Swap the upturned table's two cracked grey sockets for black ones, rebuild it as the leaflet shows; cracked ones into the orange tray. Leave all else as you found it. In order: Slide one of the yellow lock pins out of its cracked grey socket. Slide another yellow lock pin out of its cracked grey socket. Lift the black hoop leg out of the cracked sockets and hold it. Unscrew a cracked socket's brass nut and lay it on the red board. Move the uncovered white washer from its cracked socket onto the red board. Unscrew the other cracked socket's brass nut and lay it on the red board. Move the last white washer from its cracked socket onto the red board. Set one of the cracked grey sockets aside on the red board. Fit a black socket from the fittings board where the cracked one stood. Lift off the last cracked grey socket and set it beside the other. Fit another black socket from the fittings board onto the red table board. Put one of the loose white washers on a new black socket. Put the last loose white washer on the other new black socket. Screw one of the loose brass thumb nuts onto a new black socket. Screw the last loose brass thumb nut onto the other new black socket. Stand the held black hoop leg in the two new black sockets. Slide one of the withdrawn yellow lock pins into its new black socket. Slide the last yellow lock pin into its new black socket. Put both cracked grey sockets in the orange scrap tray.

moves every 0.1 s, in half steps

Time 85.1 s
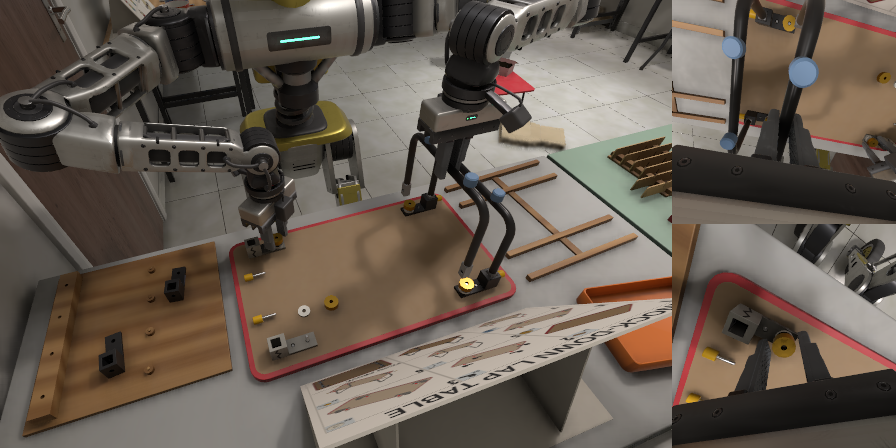C547 R467644370500600500556500583033e400568353 L543599367500600500406500467013e594549418

R500500500500610500500
R500500500499612502500
R500500500500612500500e500512503
R500500500500610500500
R500500500500610500500
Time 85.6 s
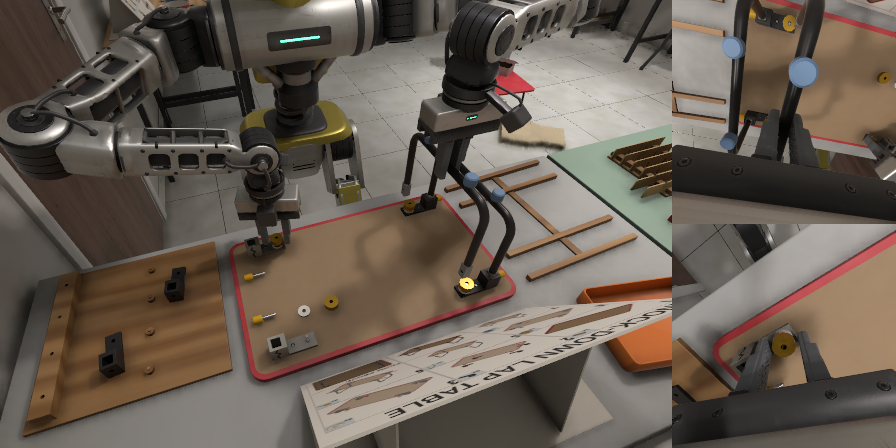C547 R467644370500600500600500493033e398573354 L543599368500600500406500467013e594549418

R500500500500610500500
R500500500500610500500
R500500500500610500500e498512503
R500500500500612500500
R500500500500612500500
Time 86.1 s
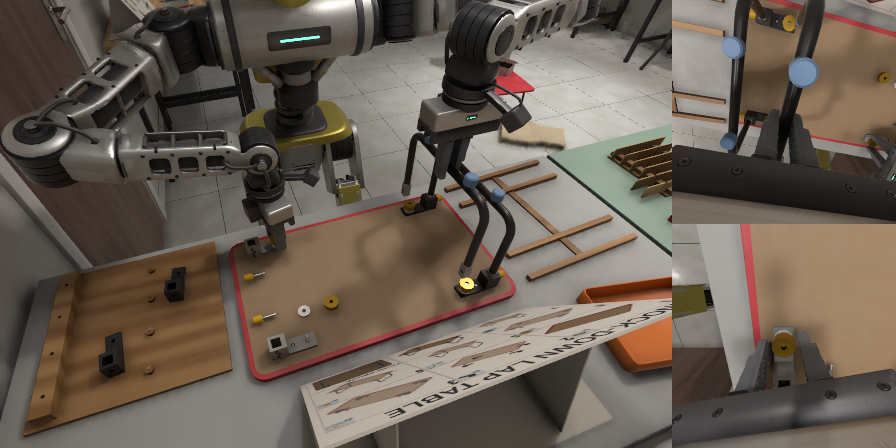C547 R467644370500600500543500410033e397577355 L543599368500600500406500467013e594549418

R500500500500610500500
R500500500500610500500e498512503
R500500500500610500500
R500500500500610500500
R500502500500610500500
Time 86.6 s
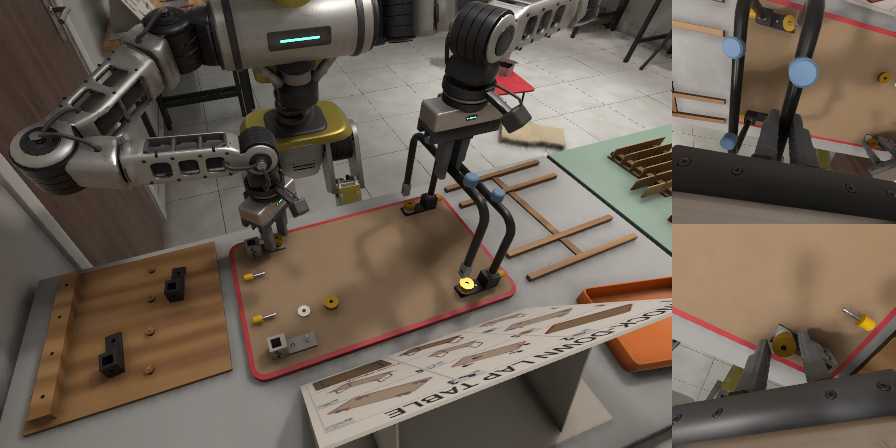C547 R467643370500600500444500417033e396582356 L543600368500600500406500467013e594549418

R500500500500612500500
R500500500500612500500e496514505
R500500500500610500500
R500500500501610498500
R500500500500610500500
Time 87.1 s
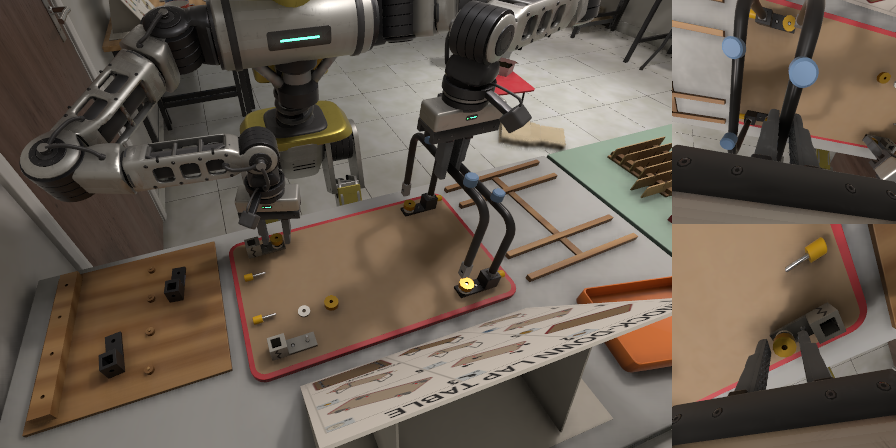C547 R467644370500600500400500497033e396587358 L543599367500600500406500467013e594548418

R499500502500610500500e498516506
R502500501500610500500
R500500500500586500500
R500500500500542500500
hold
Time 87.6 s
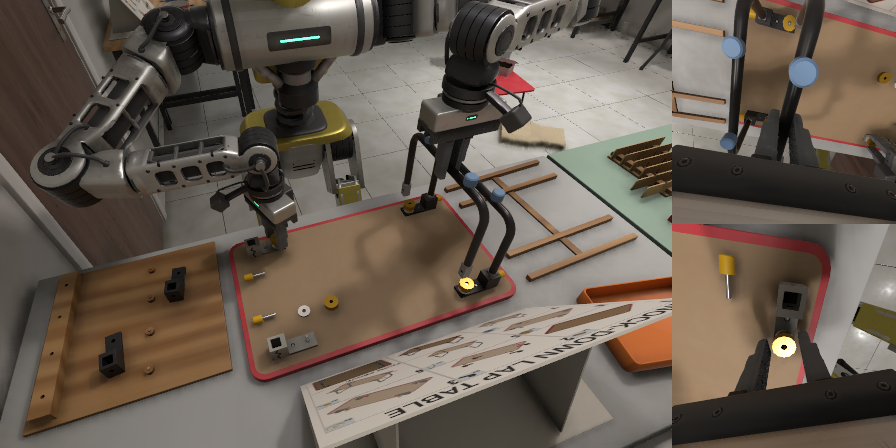C547 R467644370500600500436500577033e395591360 L543599368500600500406500467013e594549418

hold
hold
hold
R500500500500500500467
hold
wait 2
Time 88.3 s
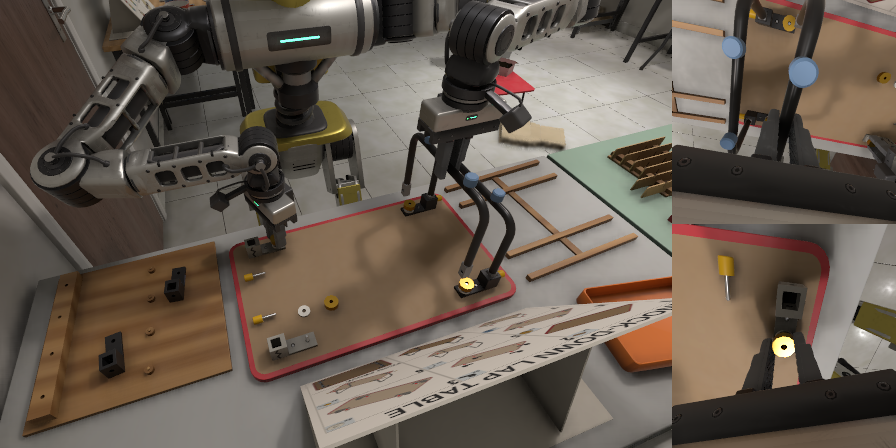C547 R467644370500600500437500577023e396591360 L543599368500600500406500467013e594549418

R500500500500476500500
R500500500500436500500
R500500500500408500500e500482493
R500500500500398500500
R500500500500396500500
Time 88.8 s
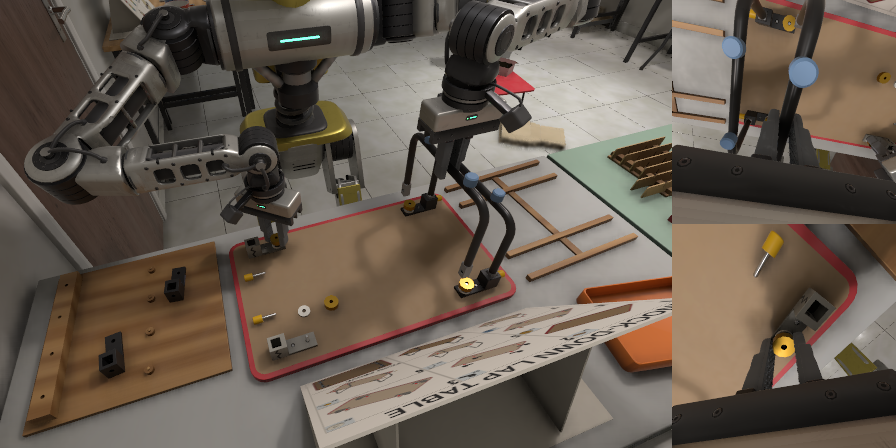C547 R467643370500600500404500527023e396588358 L543599368500600500406500467013e594548418

R500500500500398500500e499478492
R500500500500398500500
R500500500500396500500
R500500500500396500500
R500500500500398500500
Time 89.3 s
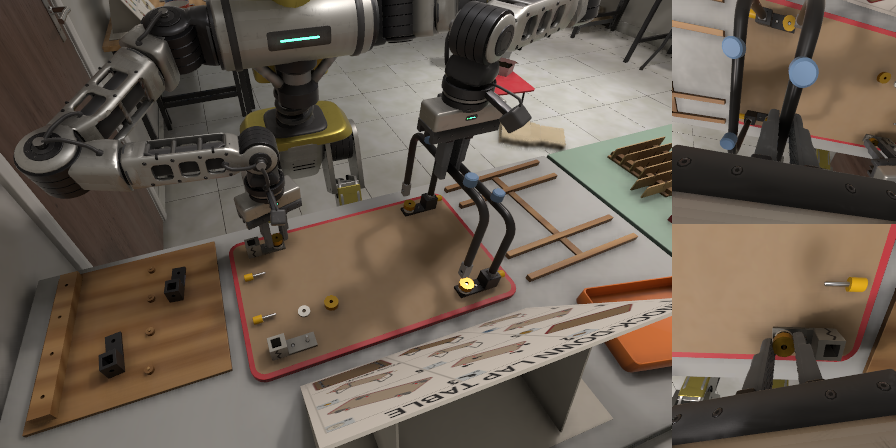C547 R467643370500600500424500436023e396583357 L543600368500600500406500467013e594549418

R500500500500398500500e505480494
R500500500500398500500
R500500500500398500500
R500500500500396500500
R500500500500396500500
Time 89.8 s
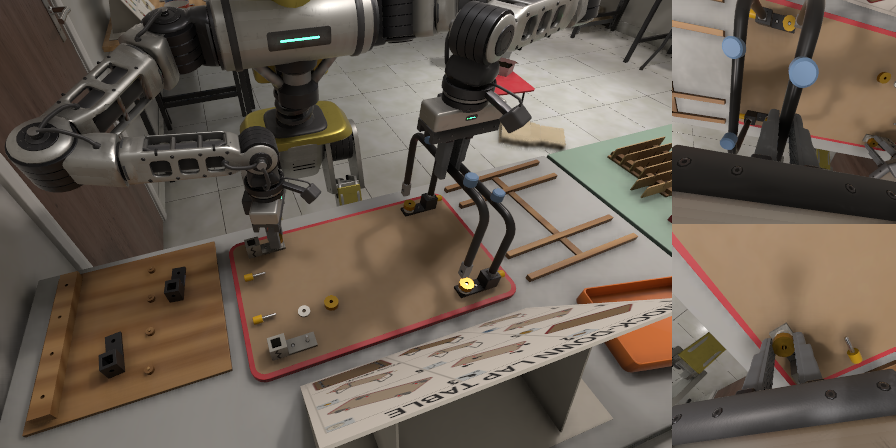C547 R467643370500600500500500400023e397579355 L543599368500600500406500467013e594549418

R500500500500398500500e506480495
R500500500500398500500
R500500500500396500500
R500500500500396500500
R500500500500398500500
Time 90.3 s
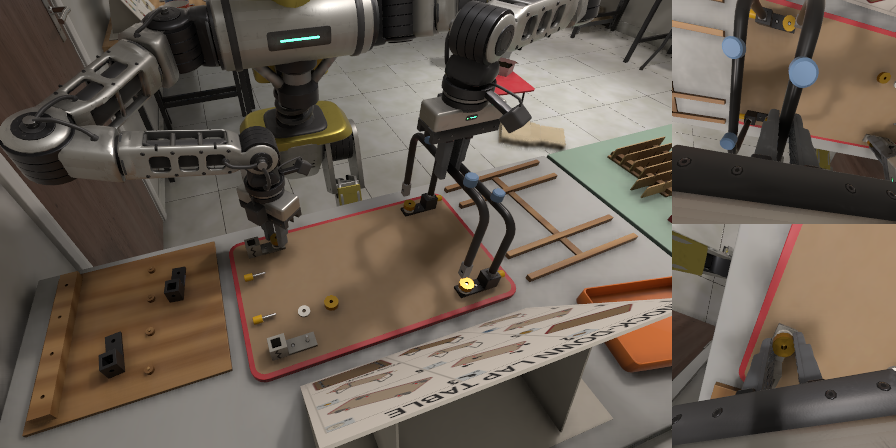C547 R467643370500600500588500452023e398575354 L543599367500600500406500467013e594549418

R500500500500398500500e506478495
R500500500500398500500
R500500500500398500500
R500500500500396500500
R500502500500396500500
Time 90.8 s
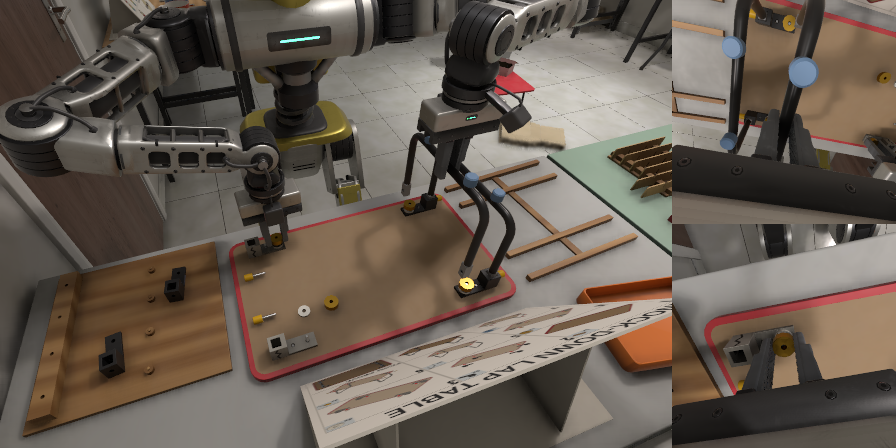C547 R467643370500600500589500546023e399570353 L543599368500600500406500467013e594549418

R500500500500398500500
R500500500500398500500
R500502500500396500500e510482497
R500502500500420500500
R500502500500462500500
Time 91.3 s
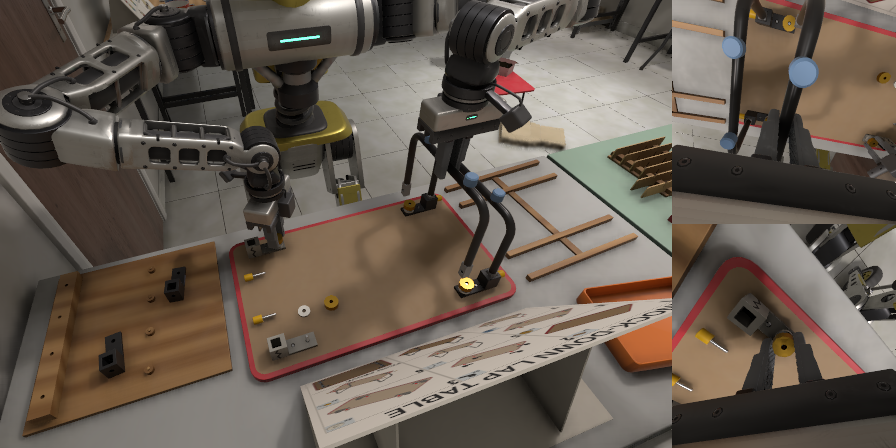C547 R467643370500600500519500598023e401566353 L543599368500600500406500467013e594548418

hold
hold
R500502500500500500510
hold
hold
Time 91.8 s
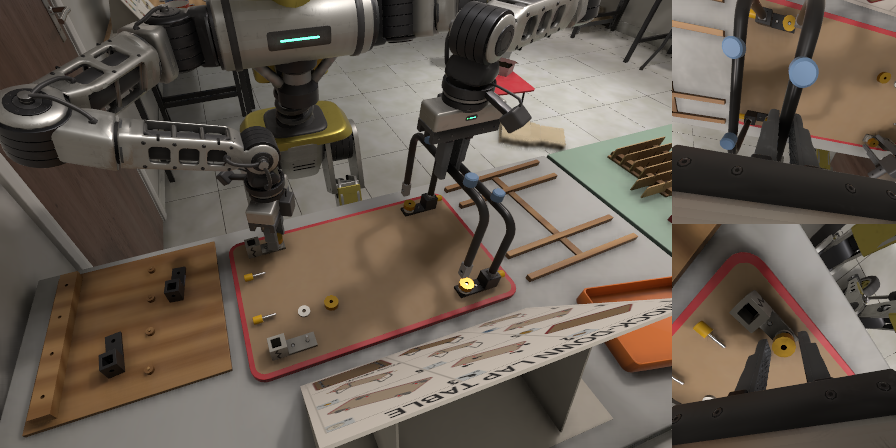C547 R467644370500600500514500599033e401566353 L543600368500600500406500467013e594549418

hold
R500498500500508500500
R500498500500548500500
R500500500500590500500
R500502500500606500500
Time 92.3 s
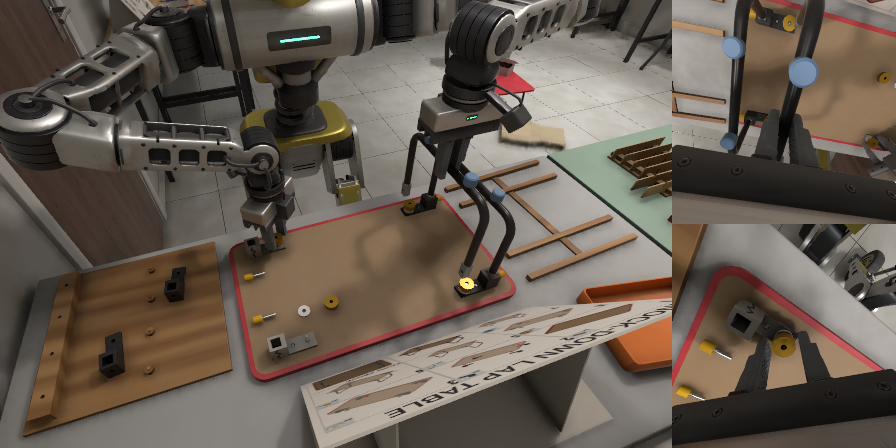C547 R467643370500600500538500592033e400568353 L543599368500600500406500467013e594548418

R500500500500610500500
R500500500500612500500e496512502
R500500500500610500500
R500500500500610500500
R500500500500612500500
